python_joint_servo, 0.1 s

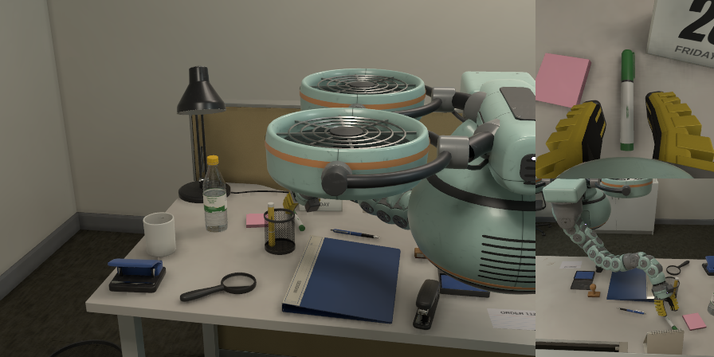R joints -89 15 20 17 5 -28 -145, 546 460 62, 55 35 -76, 53 -85 0, 41. Torso joints 473. Camera -1103 185 775, 91 20 -35, 21 -98 -3
arm.servo_j([-1.558, 0.270, 0.353, 0.295, 0.086, -0.496, -2.523])
arm.gripper.move(0.041)
torso.move(0.473)

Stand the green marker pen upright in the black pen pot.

arm.servo_j([-1.569, 0.323, 0.341, 0.276, 0.080, -0.575, -2.510])
arm.gripper.move(0.039)
